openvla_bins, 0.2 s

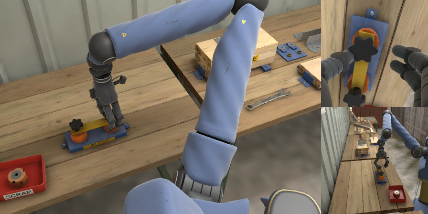R -189 38 1279, 0 71 70, 54 59 -60, 64, tips 0 -46 177, 15 40 178, -15 41 178. Base. Camera 1035, 0 -71 -71

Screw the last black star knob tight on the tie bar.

133 125 131 128 126 127 106 128 127 128 128 128 128 128 128 128 128 128 128
